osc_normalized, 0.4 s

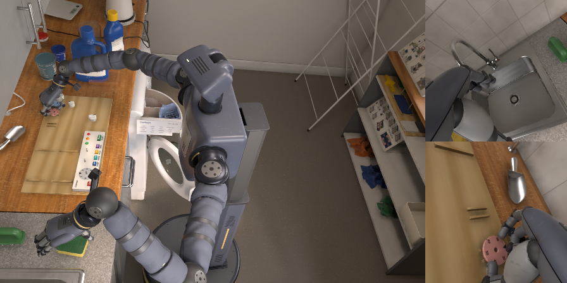R 639 -452 17, 0 0 -100, 79 61 0, 24, tips 16 20 107, 16 73 108, 7 43 68, -10 40 61, -21 39 55. L 489 388 402, 0 0 -100, -100 0 0, 96, tips 15 12 123, 21 -106 124, 4 -106 125, -13 -107 122, -28 -104 102. Base. Camera 323 920 1431, -21 -62 -76, -98 17 13

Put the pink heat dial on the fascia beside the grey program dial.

[-0.002, 0.002, 0.099, 0.000, 0.000, 0.000, 0.57, 0.000, 0.000, 0.000, 0.000, 0.000, 0.000, 0.000, 0.000, 0.000, 0.000, 0.006, -0.006, 0.000, 0.006, -0.004, 0.000, 0.000, 0.000, 0.000, 0.000, 0.000, -1.00, 0.000, 0.000, 0.000, 0.000, 0.000, 0.000, 0.000, 0.000, 0.000, 0.000, 0.000, 0.000, 0.000, 0.000, 0.000, 0.000, 0.000, 0.000]
